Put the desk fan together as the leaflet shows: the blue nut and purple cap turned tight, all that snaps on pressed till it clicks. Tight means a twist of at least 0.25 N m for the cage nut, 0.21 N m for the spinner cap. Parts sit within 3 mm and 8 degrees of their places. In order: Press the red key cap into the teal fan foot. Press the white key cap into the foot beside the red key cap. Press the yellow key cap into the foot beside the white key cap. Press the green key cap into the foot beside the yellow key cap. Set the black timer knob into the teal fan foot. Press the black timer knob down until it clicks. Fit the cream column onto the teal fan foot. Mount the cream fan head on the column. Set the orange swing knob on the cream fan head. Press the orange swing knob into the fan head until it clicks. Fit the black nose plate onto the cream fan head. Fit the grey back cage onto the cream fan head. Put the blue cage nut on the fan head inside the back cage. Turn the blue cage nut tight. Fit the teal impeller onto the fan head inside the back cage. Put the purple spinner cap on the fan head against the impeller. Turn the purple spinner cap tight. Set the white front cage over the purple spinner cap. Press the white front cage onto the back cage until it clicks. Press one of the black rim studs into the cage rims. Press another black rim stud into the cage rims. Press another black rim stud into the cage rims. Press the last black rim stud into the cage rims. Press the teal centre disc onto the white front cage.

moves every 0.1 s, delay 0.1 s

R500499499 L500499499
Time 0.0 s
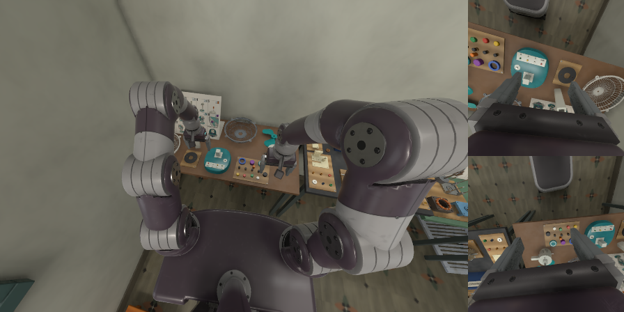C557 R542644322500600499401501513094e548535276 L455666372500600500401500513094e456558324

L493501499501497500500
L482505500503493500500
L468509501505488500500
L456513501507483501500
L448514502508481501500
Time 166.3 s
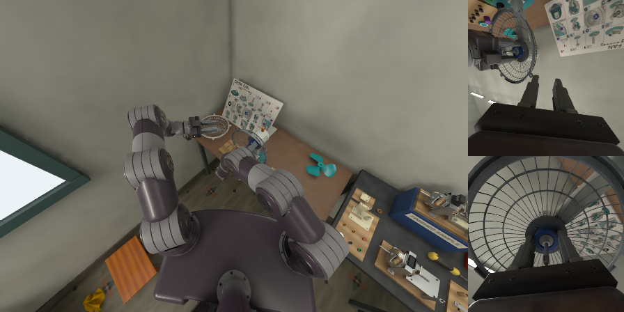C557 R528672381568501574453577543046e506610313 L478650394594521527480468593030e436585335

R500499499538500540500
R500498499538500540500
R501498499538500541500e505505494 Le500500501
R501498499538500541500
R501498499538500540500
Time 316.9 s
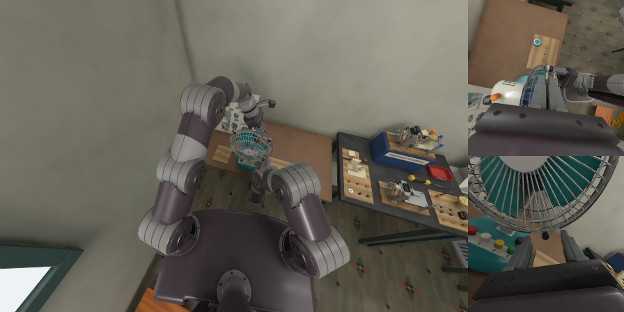C557 R544694368527500596568429481064e530626306 L536642373548587488472501404008e483561324

hold
Re498501506
Re496500509
R498500493500499501500
R496500481499499501500
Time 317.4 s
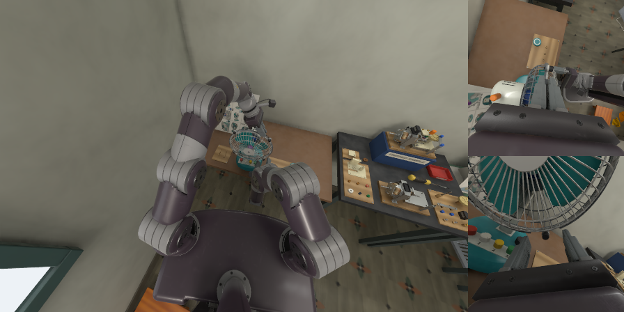C557 R544694368527500596568429481064e530626308 L536641373547587487472501404008e483560324

R502502477495497502500e499491498 Le501501501
R515505480487494503500
R529507491482493507500
R539507500480495511500
R545506508479498512500
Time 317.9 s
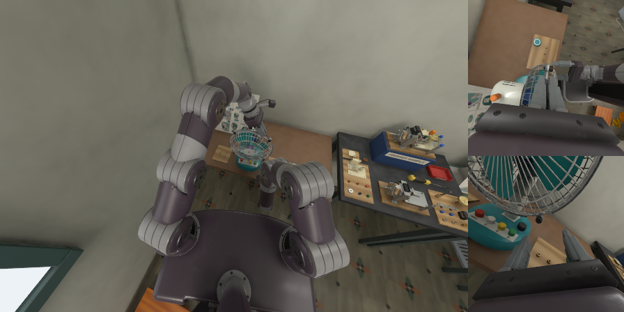C557 R551696360518520596575433500064e536618310 L536641373548587487472501404008e483561324

R547505512479502512500
R547505513479505510500
R544504513478508508500
R541504511478510507500
R538504510478511507500
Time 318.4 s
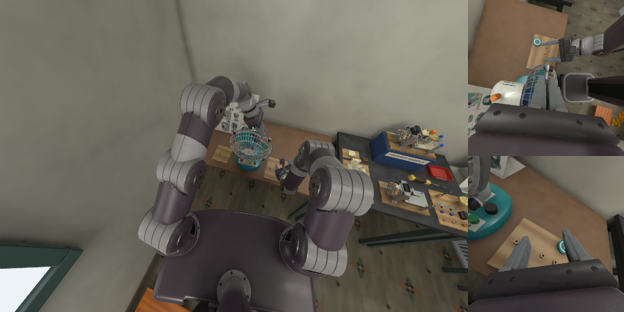C557 R575699366517558580586452516064e562599314 L536641373547587488472501404008e483561324

R535506509478510507500
R531508508478509508500
R526510506478508509500
R521511504477507509500
R519513502477506509500e512511506 Le502502502
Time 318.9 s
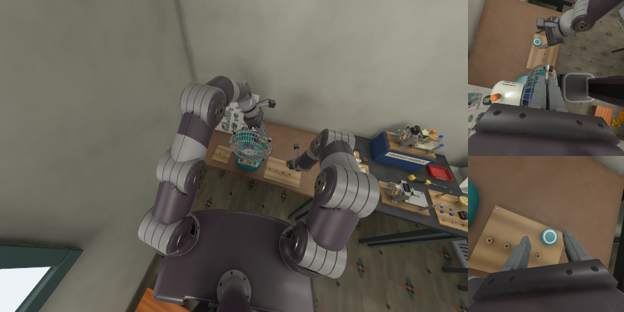C557 R591704370517585549595472516064e572590316 L536641373547587488472501404008e483560324

R513514501478504510500e512520506 Le502502502
R508514499482502512500
R504514499486501512500
R501513500491500509500
R500513501495500505500
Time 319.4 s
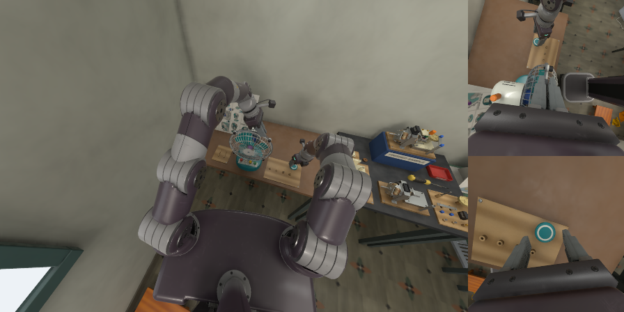C557 R597711371501598518599496517064e578600320 L536642373547587488472501404008e483560324

R499510500498500503500
hold
R499500500
hold
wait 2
R499506500
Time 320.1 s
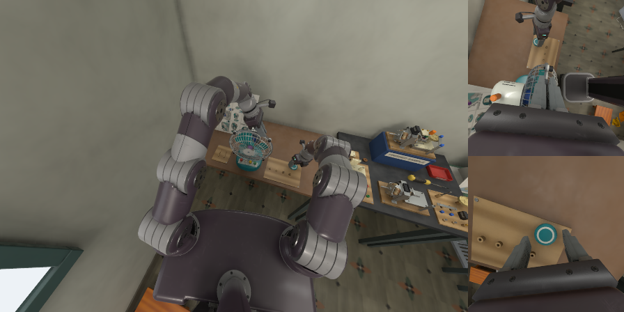C557 R597715371497599515599501517064e580605321 L536642373547587488472501404008e483560324

R498512501500500499500
R498513501
R499509501
R499505500
hold
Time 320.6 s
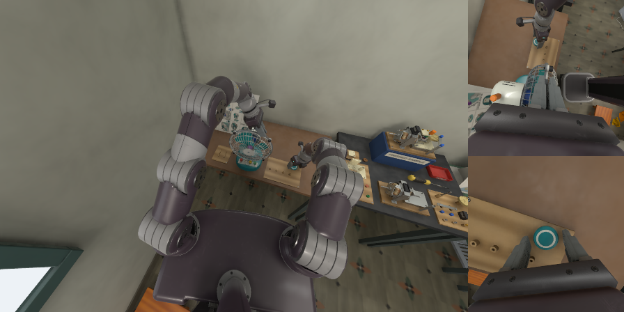C557 R597720372497599515599500517064e580610322 L536642373547587488472501404008e483560324

hold
hold
R499499500500500500460
R499499500500500500460
R499499500500500500460
R500499500500500500490
